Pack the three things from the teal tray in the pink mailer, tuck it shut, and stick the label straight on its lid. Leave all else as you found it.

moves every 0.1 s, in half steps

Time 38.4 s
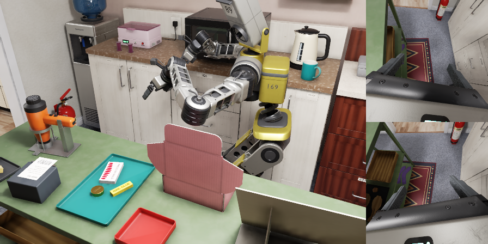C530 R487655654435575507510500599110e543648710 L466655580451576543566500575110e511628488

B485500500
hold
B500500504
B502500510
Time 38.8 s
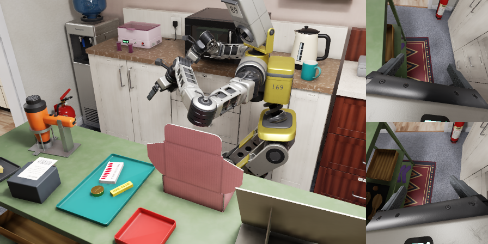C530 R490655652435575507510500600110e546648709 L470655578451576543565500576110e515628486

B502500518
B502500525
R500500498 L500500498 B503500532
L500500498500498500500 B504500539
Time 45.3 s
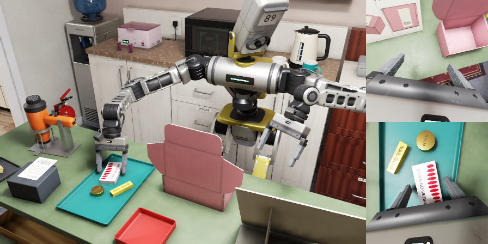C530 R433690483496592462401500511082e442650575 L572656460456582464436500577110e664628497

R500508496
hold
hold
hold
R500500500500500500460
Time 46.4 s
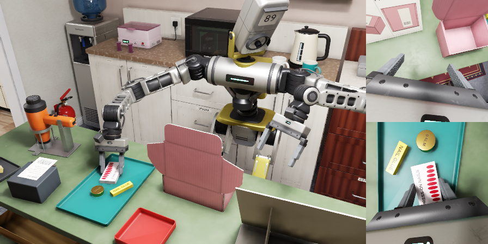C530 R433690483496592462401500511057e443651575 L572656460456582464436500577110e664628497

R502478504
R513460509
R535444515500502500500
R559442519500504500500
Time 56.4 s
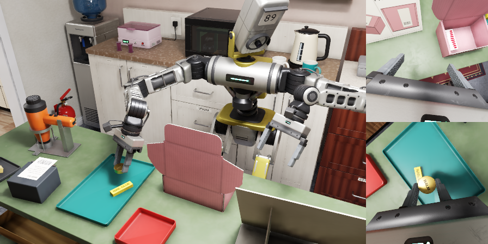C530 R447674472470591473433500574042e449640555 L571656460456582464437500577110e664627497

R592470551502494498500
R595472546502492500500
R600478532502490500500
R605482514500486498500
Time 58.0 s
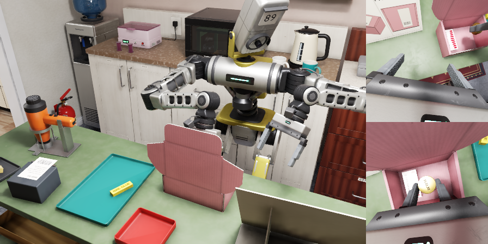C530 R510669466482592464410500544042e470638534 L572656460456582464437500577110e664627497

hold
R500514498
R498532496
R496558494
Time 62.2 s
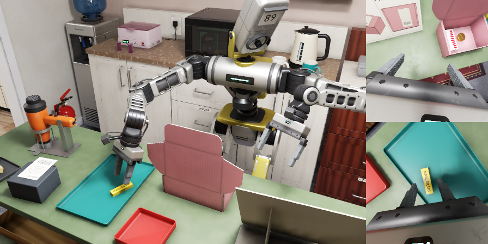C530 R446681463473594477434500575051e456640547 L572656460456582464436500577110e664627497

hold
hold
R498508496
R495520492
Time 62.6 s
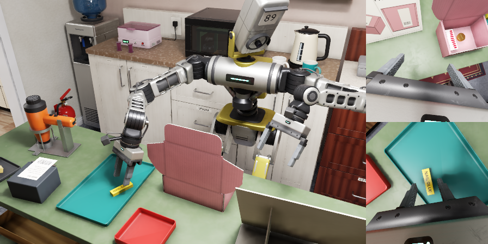C530 R446682462473593477434500575051e457640546 L572656460456582464437500577110e664627497

R491532487
R489536483500498500500
R489534487
R493526491
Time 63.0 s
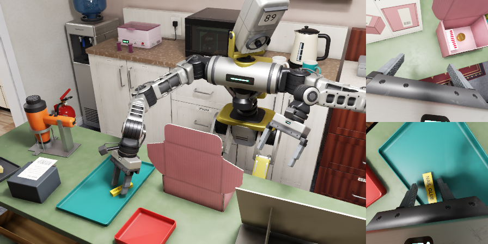C530 R444689459473593477433500575051e459643544 L572656460456582464436500577110e664627497

R496516496
R498508498
hold
hold
hold
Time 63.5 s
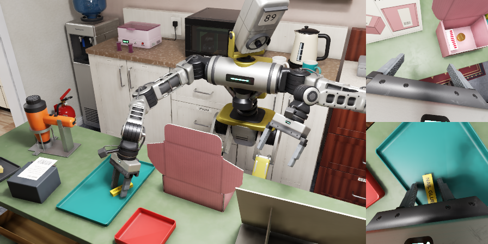C530 R443690459473593476433500575051e460643544 L572656460456582464436500577110e664627497

R500500500500500500460
R500500500500500500460
R500500500500500500460
R500500500500500500490
R500500500500500500490
R500500500500500500490
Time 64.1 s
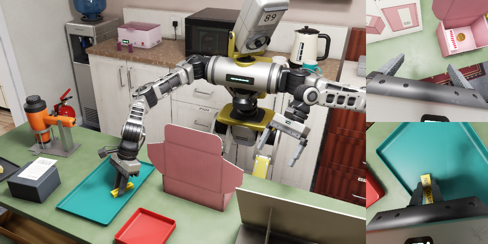C530 R443690459473593476433500575020e460643544 L572656460456582464436500577110e664627497

R502492502
R504478504
R509460515
R517446535500498500500
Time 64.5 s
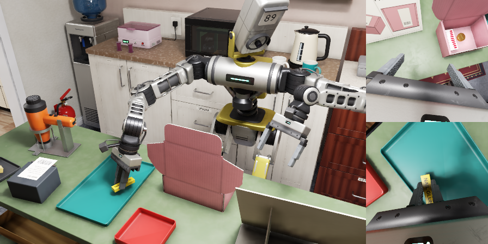C530 R445684461473593476433500574020e458642545 L572656460456582464437500577110e664627497

R525442558500496500500
R532452579500496498500
R539460589502494498500
R541464594502494500500
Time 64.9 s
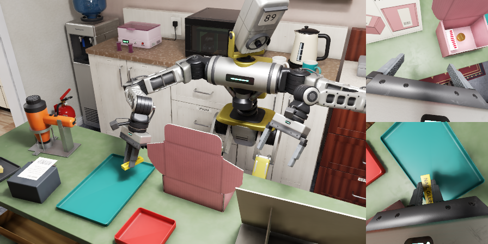C530 R452674478474593474430500572020e448640557 L571656460456582464437500577110e664627497

R552466582502492500500
R571470564502486498500
R586476529502482498500 L500500500
R595488490502480500500
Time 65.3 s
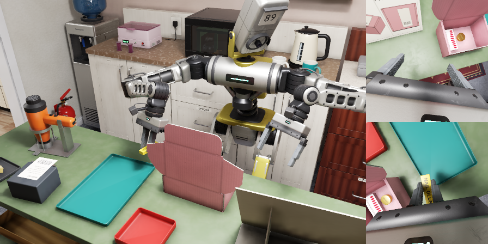C530 R468668488477593472423500564020e445640563 L572656461456582464436500577110e664627497

R600498460502478500500
R597502446500478498500
R589504441500480498500
R583504444500480500500
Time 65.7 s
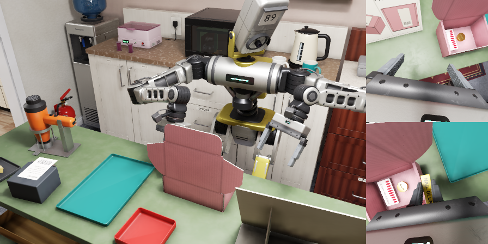C530 R488669477482594470414500551020e454639549 L571656460456582464436500577110e664627497

R570504453498482500500
R553502466498488500500
R532502478500492500500
R517500489
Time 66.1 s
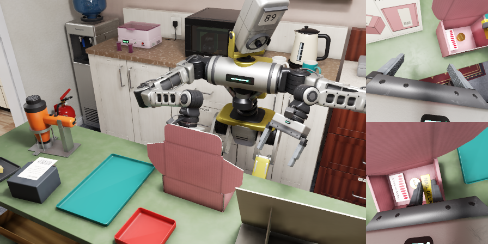C530 R498669470484594468410500544020e462639541 L571656460456582464436500577110e664627497

R506500494
R502500498
hold
hold
hold
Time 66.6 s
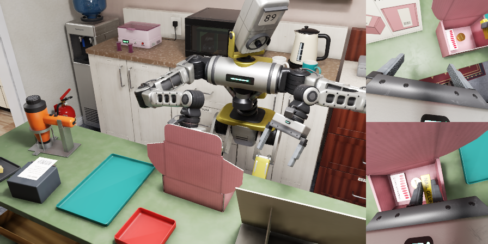C530 R499669470484594468410500544020e463639540 L571656460456582464437500577110e664627497

R498514500
R496532498
R494558494
R494576494
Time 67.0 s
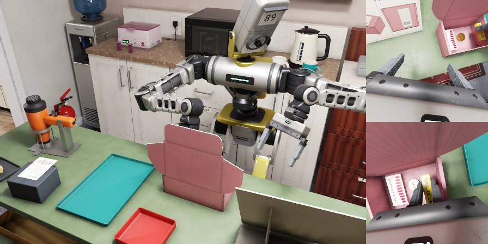C530 R498678469484594469410500544020e462642541 L572656460456582464436500577110e664627497

R496578496
R498564496
R498540498
R500522500
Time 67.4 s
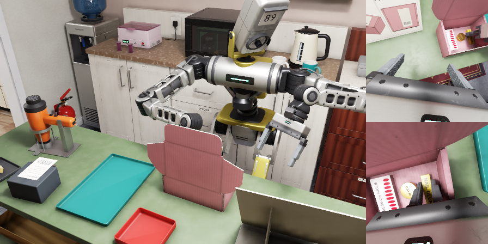C530 R497690468484594468410500544020e463648542 L571656460456582464436500577110e664627497

hold
hold
hold
R500500500500500500510 L500500500500500500460
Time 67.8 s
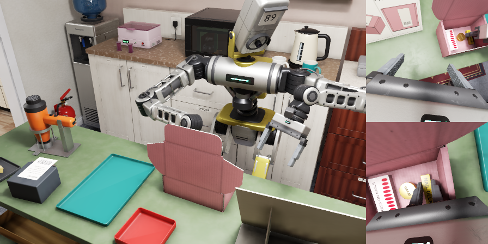C530 R497691468484594468410500544020e463649543 L571656460456582464436500577107e664627497

R500500500500500500509 L500500500500500500460
L500500500500500500460
L500500500500500500466
hold
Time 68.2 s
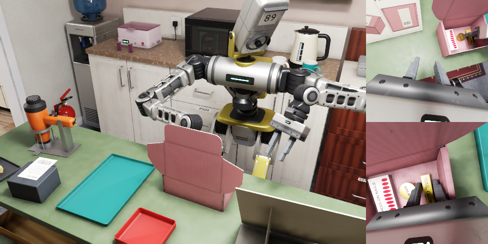C530 R497691468484594468410500544029e463649543 L571656460456582464436500577036e664627497

hold
R500492500500498500500
R502478502498496500500
R504454504498492500500
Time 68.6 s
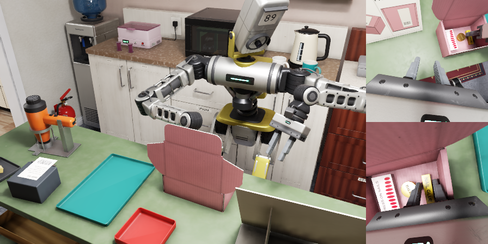C530 R498687469485593467409500542029e462648543 L571656460456582464436500577036e664627497

R506426506500488500500
R499410510498482500500 L498500498500504500500
R493410513498474500500 L495500492500508500500
R483424517498468498500 L489500483500516500500
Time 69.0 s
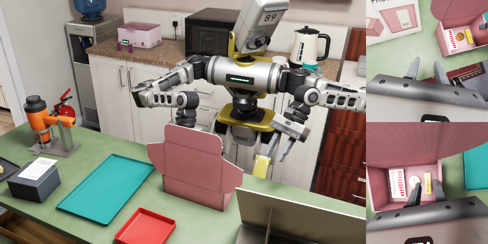C530 R497669471491593464404501527029e459640544 L571656459455582466440500580036e664628496

R472446518496464498500 L482498474500524498500
R467468517496462500500 L476498468500530496500
R463480517496460500500 L475500466500534496500
R463484517496460498500 L477500464500536496500
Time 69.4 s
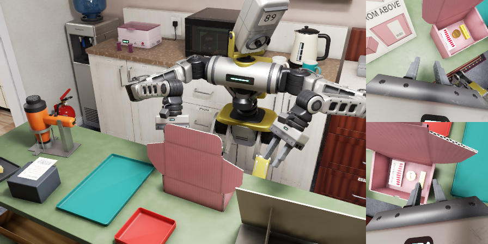C530 R490662475503592460400502498029e452638552 L566656452450584477460501592036e659628492

R463488517496462498500 L477498464500536496500
R463490513496462500500 L477498464500536498500
R463490509496462500500 L477500462500536496500
R463490507498462500500 L477500462500534496500
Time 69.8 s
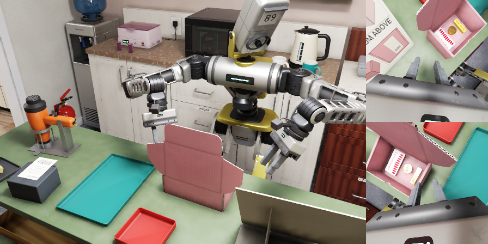C530 R482659478515590460405502470029e447638560 L561656444448585492486501599036e650628486

R464490503498460498500 L477500464500534496500
R464492499496460498500 L479500464498536496500
R464492497496462500500 L479498462498536496500
R466492493496462500500 L477498464500534498500
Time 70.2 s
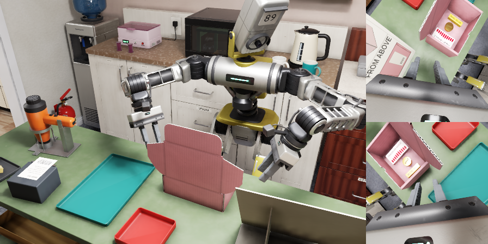C530 R474657477527589464418502444029e445638562 L556655436450587506513501599036e637628480

R467492489496460500500 L479500464500534498500
R467494487496460500500 L482500469498530496500
R467492487496462500500 L488498477498522496500
R471494488496466500500 L493500485500514498500
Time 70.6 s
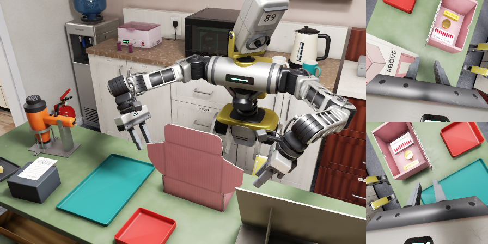C530 R467656475537588471437501422029e447636558 L553655431454587516532500595036e622626477

R477496488496472500500 L497500492
R485498491498482500500 L498500496500502500500
R492498495500490500500
hold
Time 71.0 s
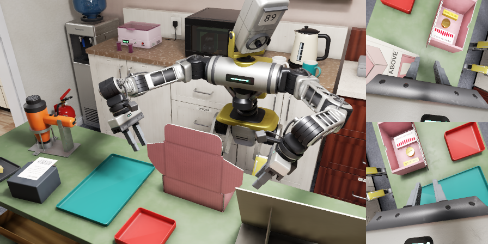C530 R464655473541588475447501415029e450634554 L552655430454587517534500594036e619625477

hold
hold
R509502493498500500506 L488502503
R519504483 L475504508
R530508478500500500500 L463508513
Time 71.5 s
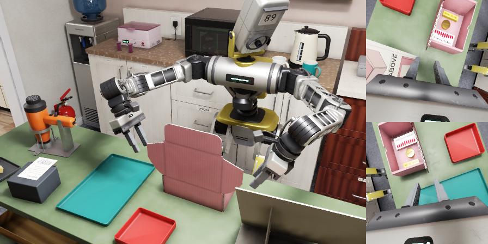C530 R466656472541587474447500415035e451634552 L550656431454587517534500594036e618625477

R536508477 L461508515
R534508479 L463508515
R527506484 L471506512
R515504491 L484504505
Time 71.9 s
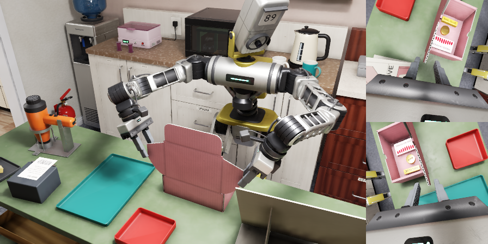C530 R473657467541587474447500415035e454635549 L542657434455588517534500594036e614626476

hold
R500500500 L500500500
hold
R500500500500500500464 L500500500500500500464
hold
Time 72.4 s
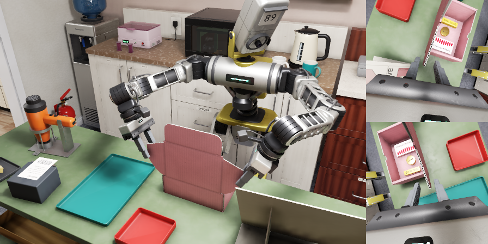C530 R473658467541587474447500415035e454635548 L541657434454587517534500594027e614626476

hold
hold
L500500500500498500500
R502498502500506500500 L500500502500492500500
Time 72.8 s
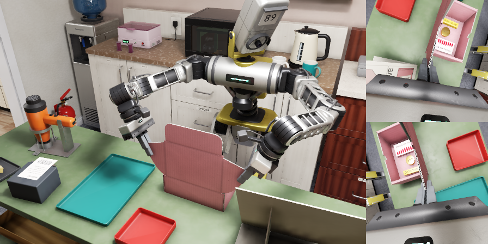C530 R473658467541587475447500415002e454635548 L541658434454588516534500594002e614626476

R504498506500514500500 L502500506500486500500
R507500509500524500500 L503500510500476500500
R509500511500534500500 L503500514500468500500
R511500513500538500500 L503500518500462500500
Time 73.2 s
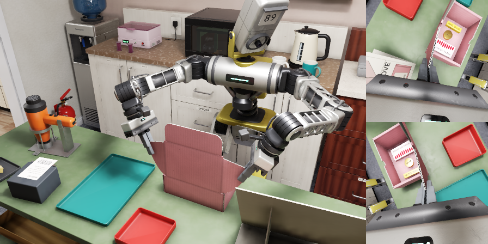C530 R475658469536588468434500425002e451637553 L542658436452587508518500598002e621627477

R513500513500538500500 L501500518500462500500e544490507
R515500511500538500500 L501500518500462500500e536488507
R515500509500540500500 L499500518500462498500
R515500509500540500500 L496500520502460498500
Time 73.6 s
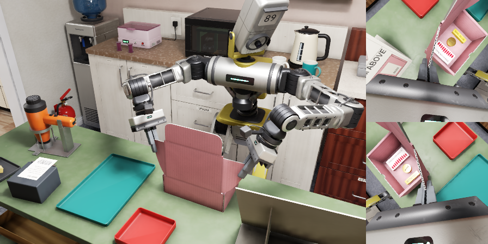C530 R478658471526587459415500447002e447638558 L542658440452587494489501599002e629626478

R517498507502538500500 L496500520502460500500
R518498505500538500500 L495500518500462500500
R518500505500538500500 L493500515500462498500
R518500505500538500500 L493500517500462498500
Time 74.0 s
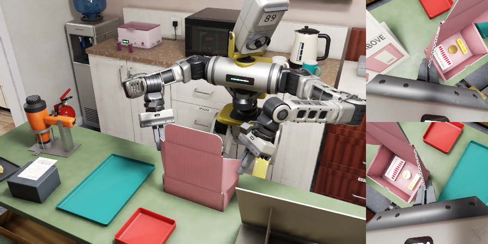C530 R481658473513587453403500474002e447638559 L541657444455587480460500592002e632624479

R520500504500538500500 L493500517500462500500
R520500502500538500500 L491500515500462500500
R518500499500538500500 L487500515502462500500
R518500499500538500500 L487502515500462500500
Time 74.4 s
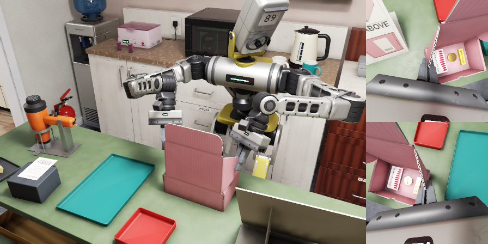C530 R485658473499587451400500503002e449637556 L539657447463587469436500577002e629621479

R520500498498538500500 L487502515498462500500
R520502500496538502500 L487502515496464502500
R520504500492536501500 L489506515494464506500
R520508502486532503500 L491508517489466509500
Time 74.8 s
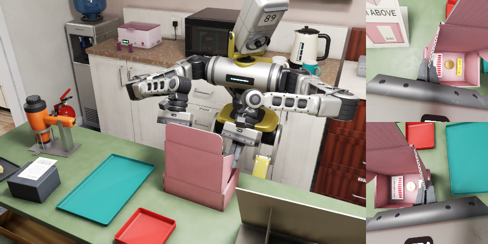C530 R489658473483585451405499531002e453636550 L536658450471585456417500555002e624620478

R520510506481528507500 L493512517483470511500
R517516509475522508500 L495516518477478514500
R515520511469516512500 L501520518473486516500
R511522513467508513500 L503524516469492516500
